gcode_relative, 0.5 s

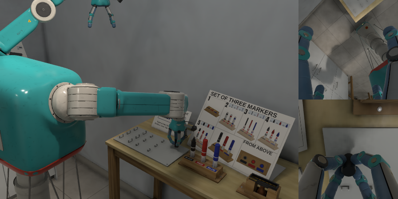R 571 -326 47, 0 -1 -100, -63 78 0, 14, tips 0 -13 123, 14 0 122, 0 14 123, -13 0 123. L 476 51 578, 0 0 -100, 0 -100 0, 126, tips 0 73 123, 73 0 123, 0 -73 123, -73 0 123. Base. Camera -488 -851 751, 77 51 -38, 56 -83 3

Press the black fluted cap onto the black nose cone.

T1 G91 G1 X-11.5 Y-22.0 Z95.0 A0.0 B0.0 C0.0 S0.0
